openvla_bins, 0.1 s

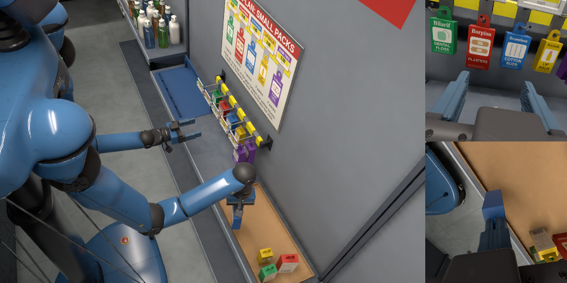R 91 249 1186, -4 65 76, 100 0 5, 2. L -77 -63 1451, 93 -24 26, 36 72 -60, 74. Base. Camera 1988, 4 -65 -76

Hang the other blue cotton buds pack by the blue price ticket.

122 118 136 128 126 126 0 129 141 120 128 128 129 200 128 128 128
